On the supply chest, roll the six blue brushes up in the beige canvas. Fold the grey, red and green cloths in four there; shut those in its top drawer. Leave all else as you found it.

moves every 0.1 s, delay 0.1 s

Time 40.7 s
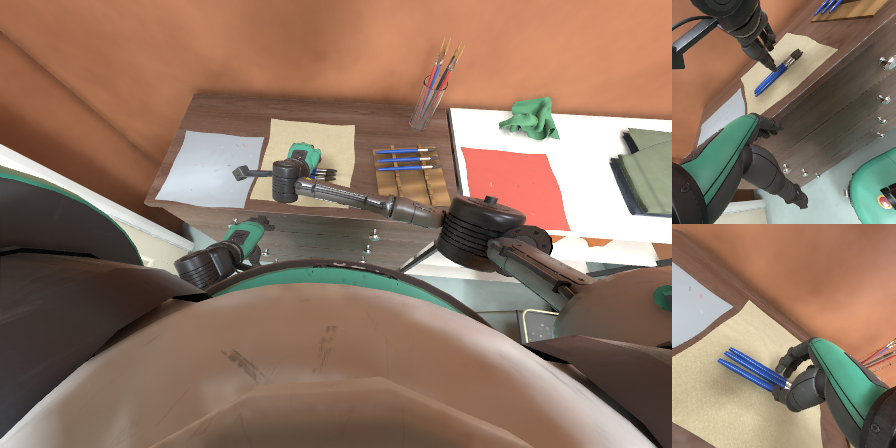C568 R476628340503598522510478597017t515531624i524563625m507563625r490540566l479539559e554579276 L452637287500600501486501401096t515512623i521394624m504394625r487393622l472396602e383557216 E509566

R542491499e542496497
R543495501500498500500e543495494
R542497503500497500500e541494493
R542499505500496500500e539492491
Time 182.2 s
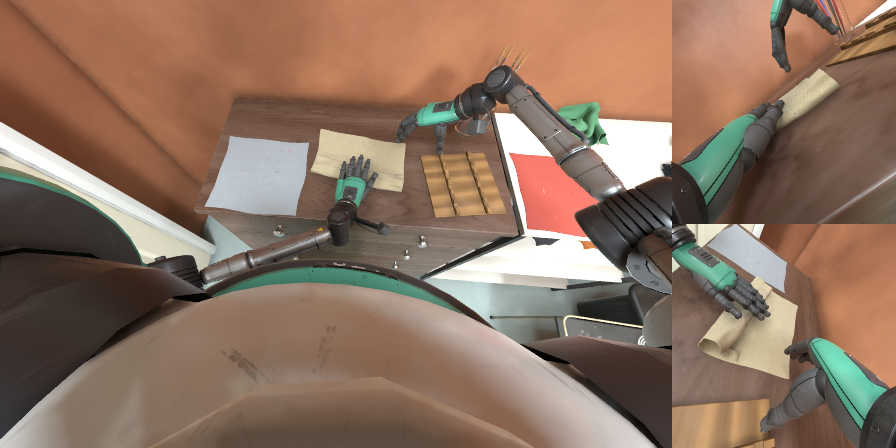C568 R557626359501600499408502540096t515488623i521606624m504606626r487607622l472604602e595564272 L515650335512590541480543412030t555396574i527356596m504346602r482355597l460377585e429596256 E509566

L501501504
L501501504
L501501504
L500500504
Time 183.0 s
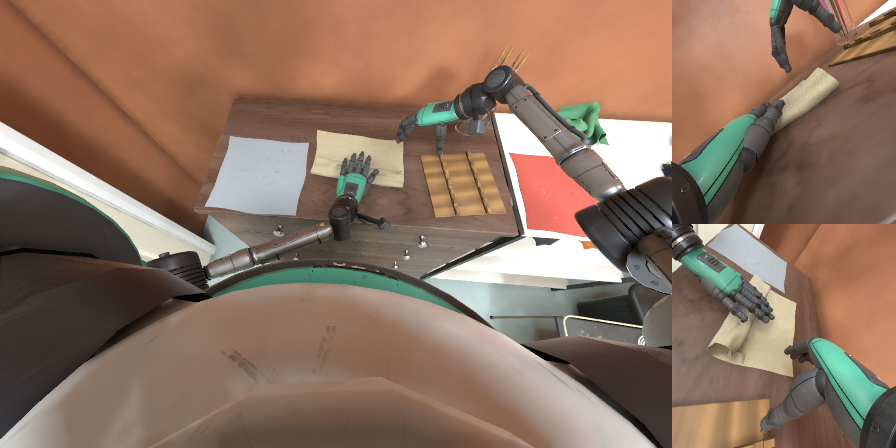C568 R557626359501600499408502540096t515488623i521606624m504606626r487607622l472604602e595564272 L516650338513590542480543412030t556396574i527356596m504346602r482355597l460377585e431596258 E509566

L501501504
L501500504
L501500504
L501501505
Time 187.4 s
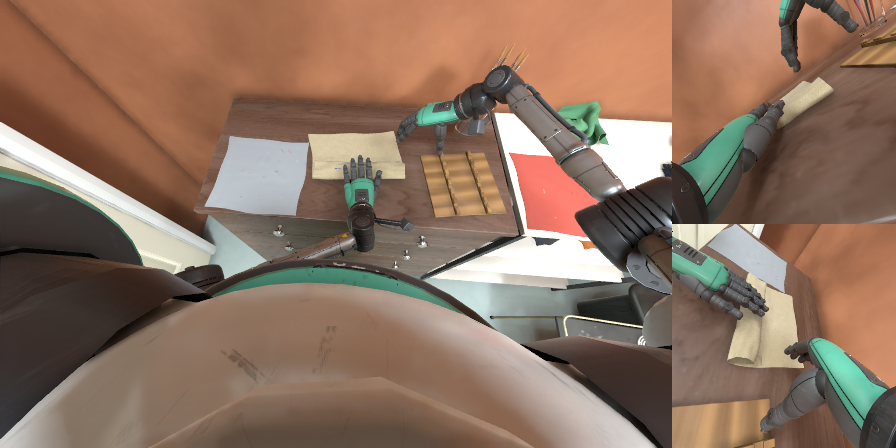C568 R557626359501600499408502540096t515488623i521606624m504606626r487607622l472604602e595564272 L519647332504591542501542409030t555396574i527356596m504346602r482355597l460377585e440598253 E509566

L500500500
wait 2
L500500500
L500502500
L500503500
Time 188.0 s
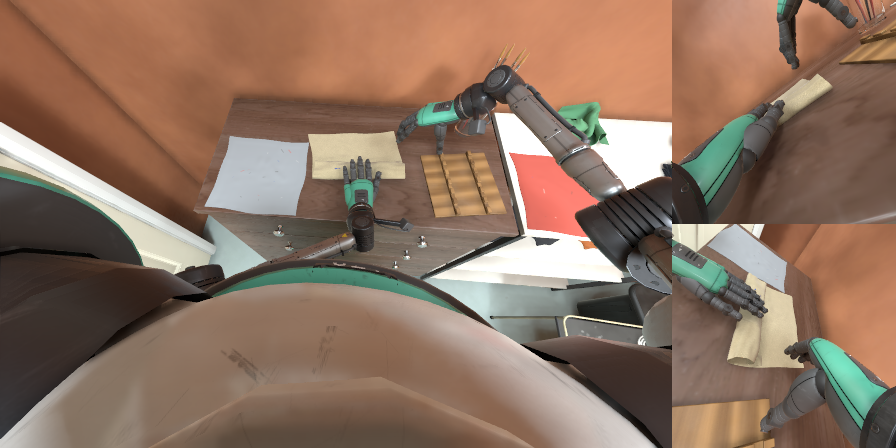C568 R557626359501600499408502540096t515488623i521606624m504606626r487607622l472604602e595564272 L518648332504591541501541409030t555396574i527356596m504346602r482355597l460377585e441598253 E509566

L500503500
L500503500
Li500501501r500500501
L500501499r500501502
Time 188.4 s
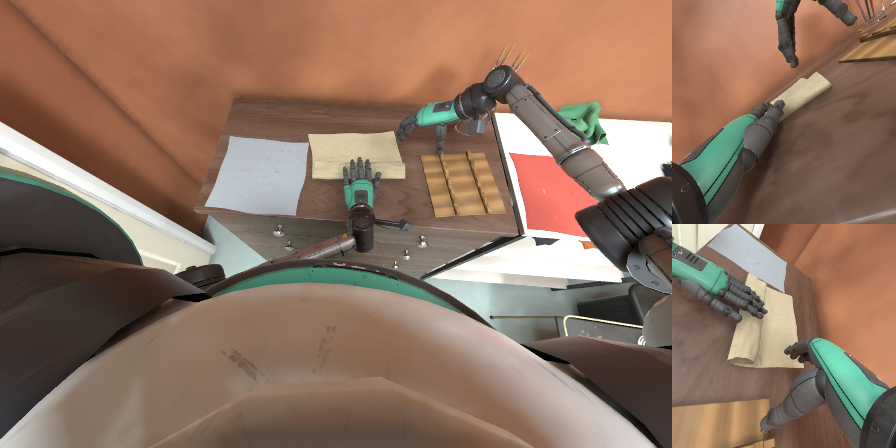C568 R557626359501600499408502540096t515488623i521606624m504606626r487607622l472604602e595564272 L519649332504591541501541409031t555396574i527356596m504346602r482355596l460377585e441598253 E509566

Li500502502l500501501
L500500500
L500500502r501502502
L500501503i500502502r501502503l500501500
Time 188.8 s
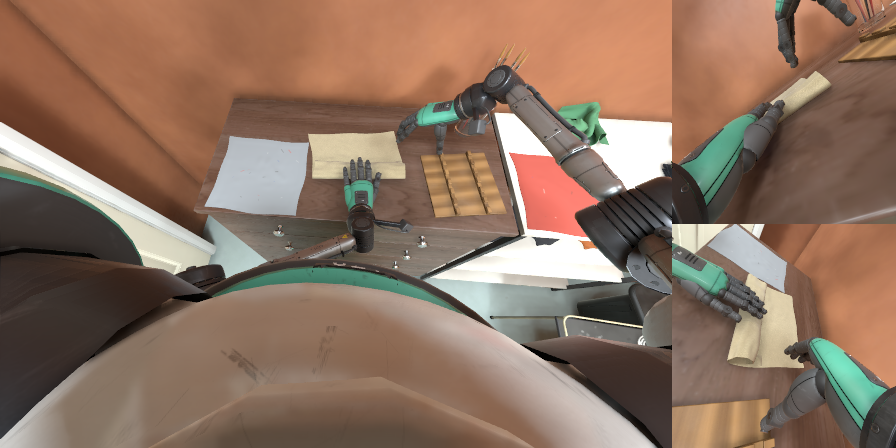C568 R557626359501600499408502540096t515488623i521606624m504606626r487607622l472604602e595564272 L519649332504591541501541409030t555396574i527356596m504346602r482354596l460377585e441598253 E509566

L500501504i500501502
L500501504i500501502
L500500504r500501501l500502501
L500500504r500501501l500501501
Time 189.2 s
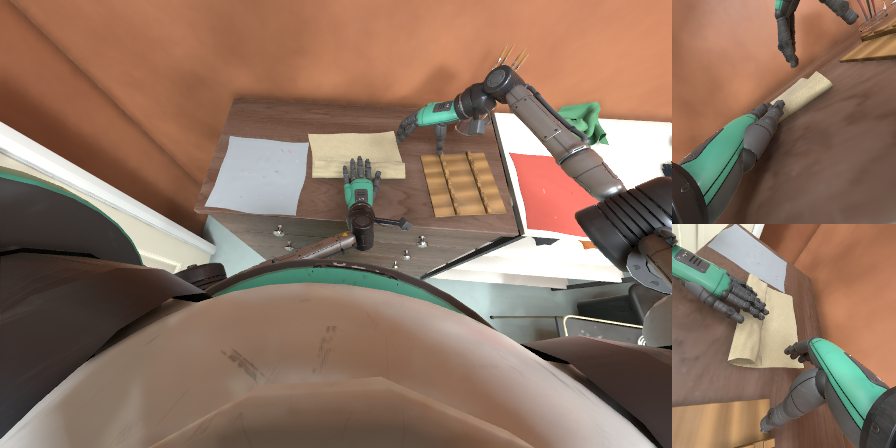C568 R557626359501600499408502540096t515488623i521606624m504606626r487607622l472604602e595564273 L518650334503591542501542409030t555396574i527357597m504346602r483355598l460377585e441598254 E509566

L500501504l500501502
L500501504i500499499l500501501
L500501504
L500501504r499500499l500501502
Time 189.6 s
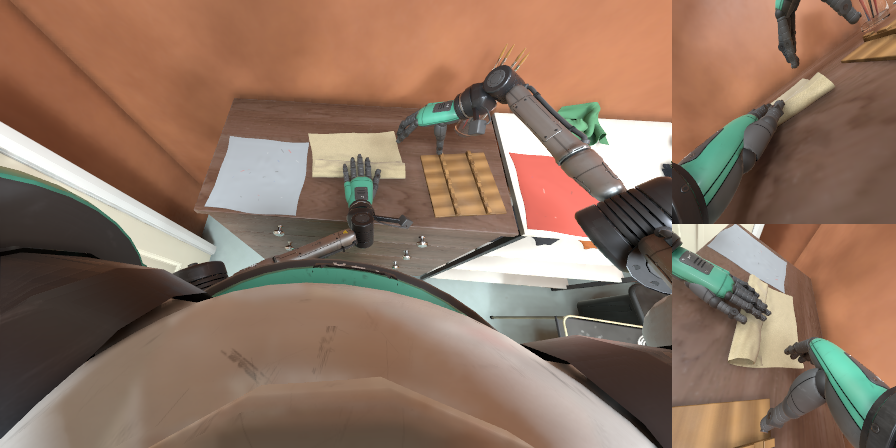C568 R557626359501600499408502540096t515488623i521606624m504606626r487607622l472604602e595564273 L519649335503591542501542409030t555396574i527357598m504346602r483356599l460378585e442598254 E509566

L500501504r499499498
L499501504i500500499
L499501504r499498497l499500500
L500500504r499498496l500500499
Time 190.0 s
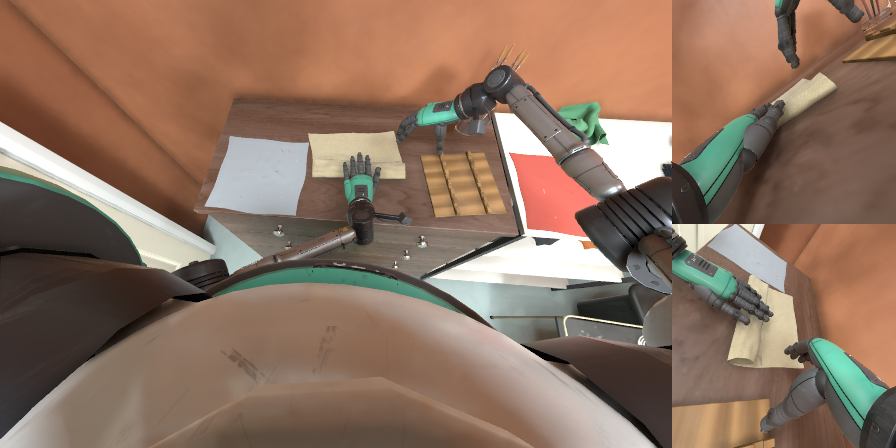C568 R557626359501600499408502540096t515488623i521606624m504606626r487607622l472604602e595564272 L518649337503591541501541409030t555396574i527357597m504346602r483357601l460378586e442598255 E509566

L500500504r499498496l500499499
L500500505r500497494
L500500504i500500501r500496493
L500500504r500497495
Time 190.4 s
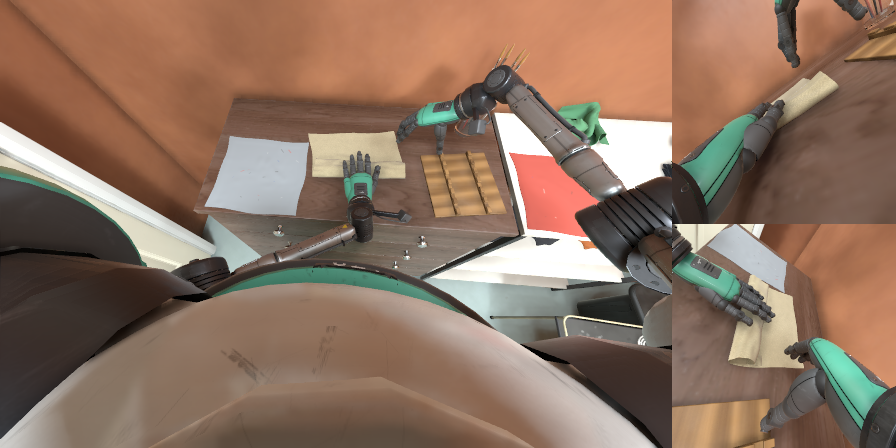C568 R557626359501600499408502540096t515488623i521606624m504606626r487607622l472604602e595564272 L518650339504591541501541409030t556396574i527356596m504346602r482356599l460377585e443598256 E509566

L500500504r500500501
L500500504r500502503
L500501503i500500499r500502503
L500501503
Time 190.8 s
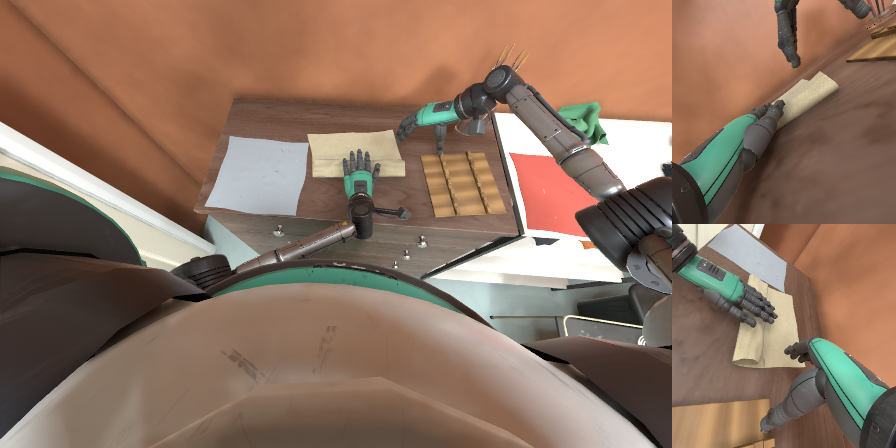C568 R557626359501600499408502540096t515488623i521606624m504606626r487607622l472604602e595564272 L518650340504591541501541409030t556396574i527356597m504346602r482355596l460377585e443598257 E509566

L499501504i500500499
L499501504
L500501504
L500500504
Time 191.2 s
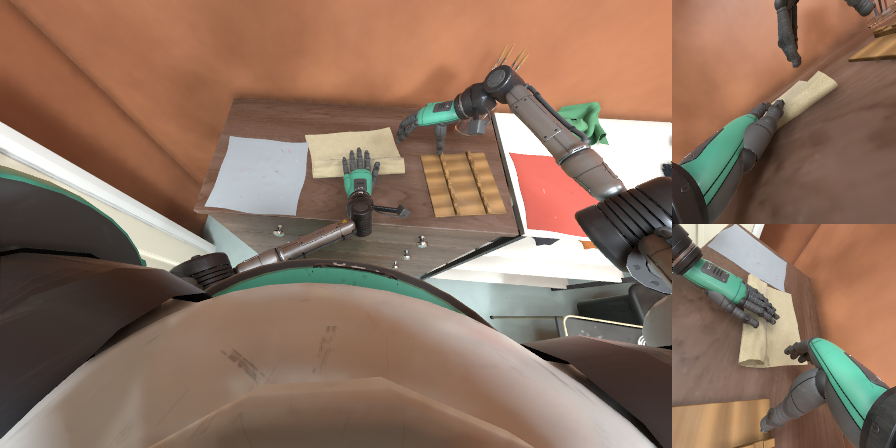C568 R557626359501600499408502540096t515488623i521606624m504606626r487607622l472604602e595564272 L518650342504591541501541409030t556396574i527357596m504346602r482355597l460377585e444597258 E509566

L500500504
L500501503t499500501
hold
Lt498500501
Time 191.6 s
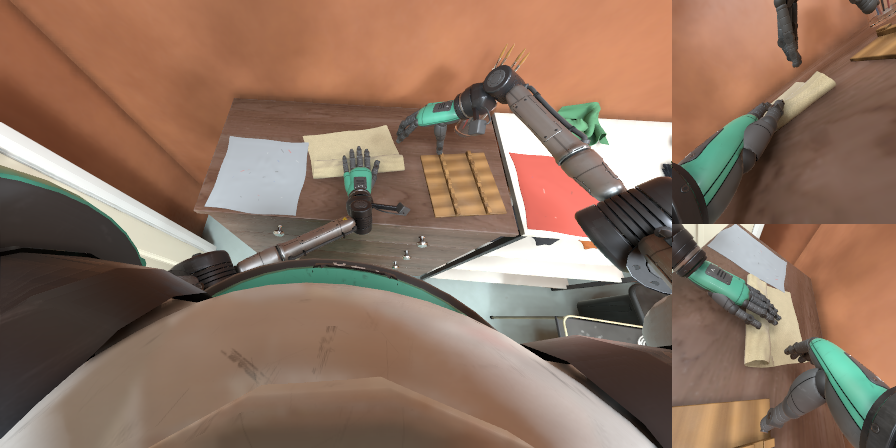C568 R557626359501600499408502540096t515488623i521606624m504606626r487607622l472604602e595564272 L518650343504591541501541409030t556396574i527357596m504346602r482355597l460377585e444597259 E509566

L500500500t497500501
Lt497500501
Lt497499501
Lt496499501
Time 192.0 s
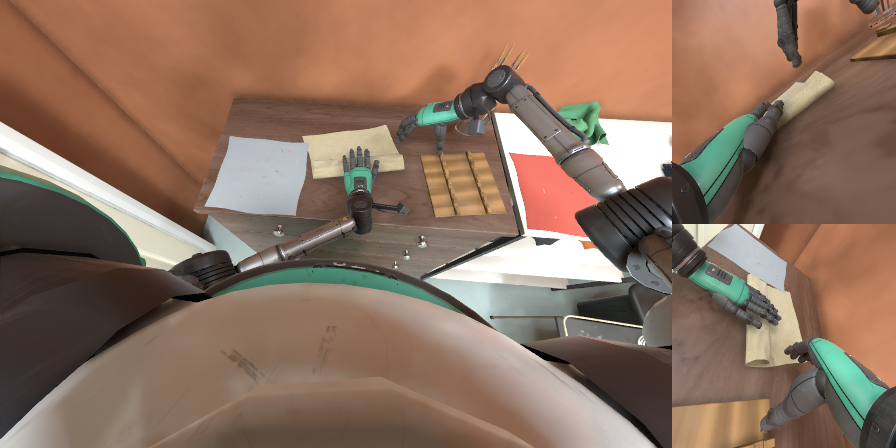C568 R557626359501600499408502540096t515488623i521606624m504606626r487607622l472604602e595564272 L518650343504591541501541409029t554396574i527357596m504346602r482355597l460377585e444597259 E509566

Lt498500501
hold
hold
Lt499500501
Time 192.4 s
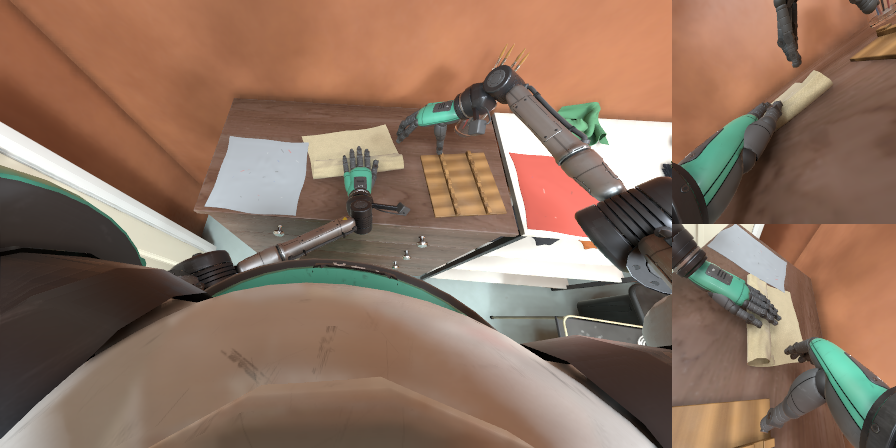C568 R557626359501600499408502540096t515488623i521606624m504606626r487607622l472604602e595564272 L518650343504591541501541409029t552395574i527357596m504346602r482355597l460377585e444597259 E509566

hold
L500494500
L500486500
L500480501498499500500t502500500
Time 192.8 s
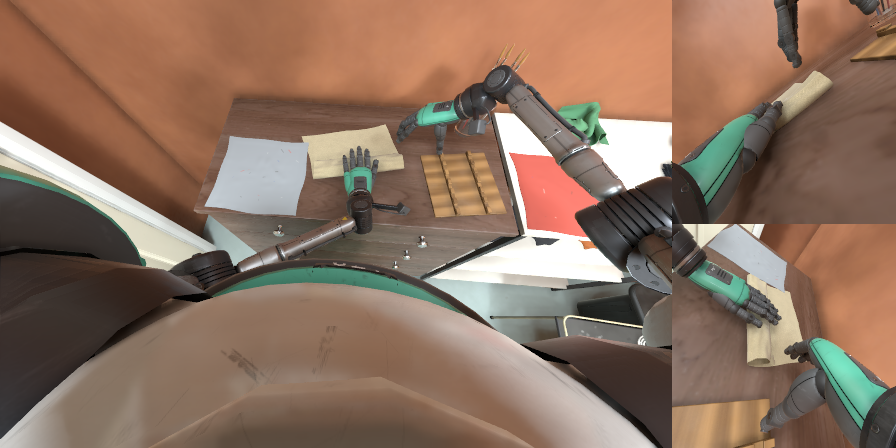C568 R557626359501600499408502540096t515488623i521606624m504606626r487607622l472604602e595564272 L518649343504591541501541409029t552395575i527357596m504346602r482355597l460377585e444597258 E509566

L499479501496498500500t504501499
L500478503494498501500
L499479504492497501500
L499480505491496501500
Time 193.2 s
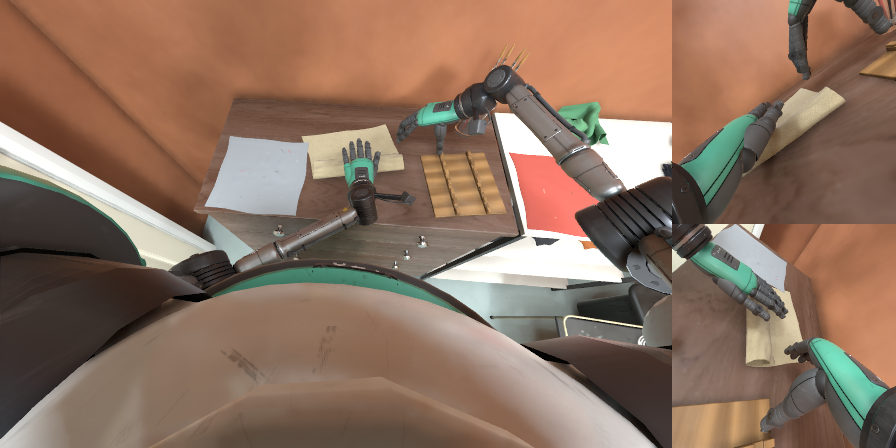C568 R557626359501600499408502540096t515488623i521606624m504606626r487607622l472604602e595564272 L518640344502593536503536407029t554396574i527357596m504346602r482355598l460377585e444597259 E509566

L498482506491496501500e508497510
L497484507491497500500e504495517
L497484508491497500500e502493521
L496487509491496501500e503492521
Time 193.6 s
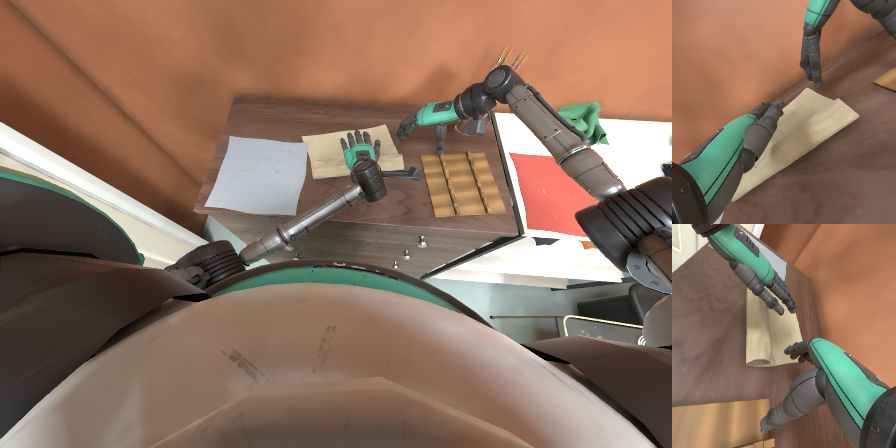C568 R557626359501600499408502540096t515488623i521606624m504606626r487607622l472604602e595564272 L517633346500597523508523403030t555396574i527357596m504346602r482355598l460377585e446596263 E509566

L496489509491497501500e504492519
L497492508492498500500e503493516
L498494506495498500500e501494513
L498496503
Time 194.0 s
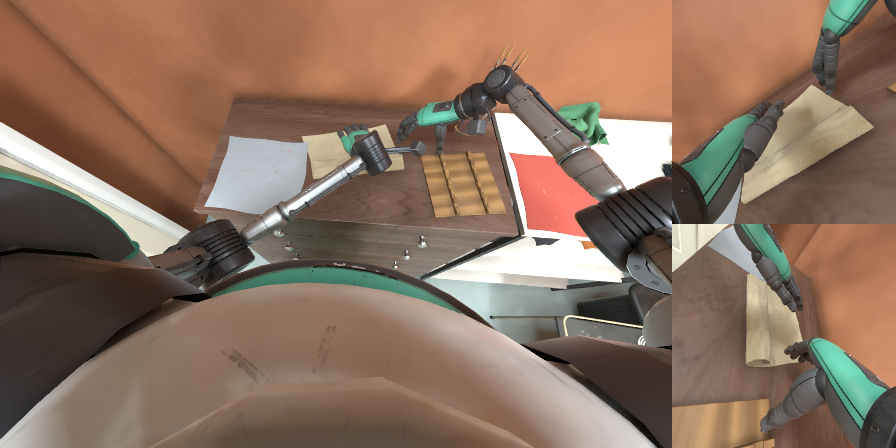C568 R557626359501600499408502540096t515488623i521606624m504606626r487607622l472604602e595564272 L516628349499599510512510401030t555396574i527357596m504346602r482355598l460377585e448593271 E509566

L499499501499500500500
L499500500499500500500
hold
Li500500501
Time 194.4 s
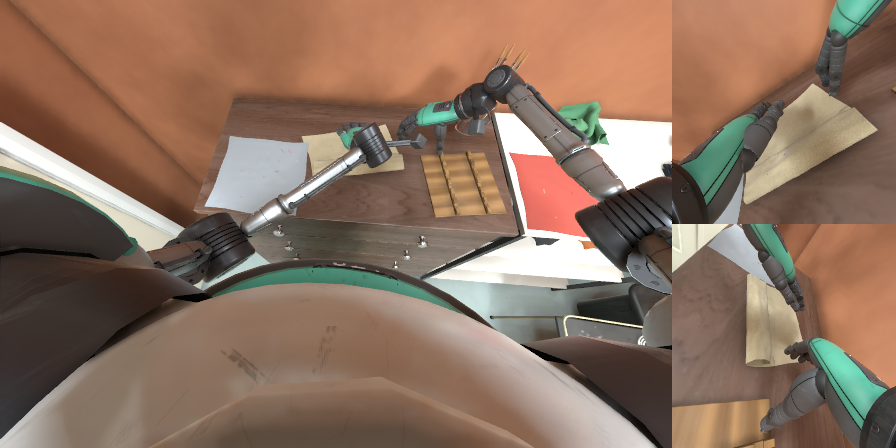C568 R557626359501600499408502540096t515488623i521606624m504606626r487607622l472604602e595564272 L515627350499600508514508401030t555396574i527357596m504346602r482355598l460377585e448592273 E509566

Lt509506503i499504505m500502502
Lt522528517i498510511m500511510r501505505l501501501
Lt517557536i496525521m500527519r503515513l503504505
Lt486581544i495532522m500537519r504522517l506508509
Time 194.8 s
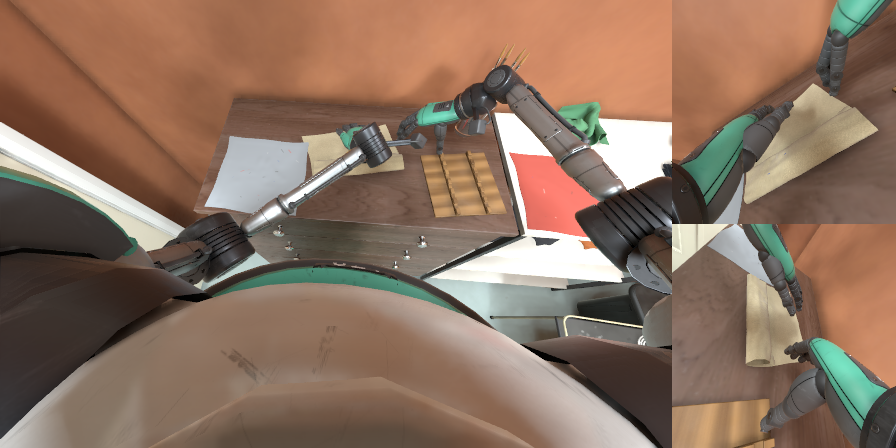C568 R557626359501600499408502540096t515488623i521606624m504606626r487607622l472604602e595564272 L515627350499600508514508401039t571412585i526364605m504354609r483358601l461378586e448592273 E509566

Lt440589532m500529511r504528517l510515514
Li498512506m500519505r502517509l508511510
Li500505502m500509501r501513505
Lt490511497m500505501r501507502l502505503
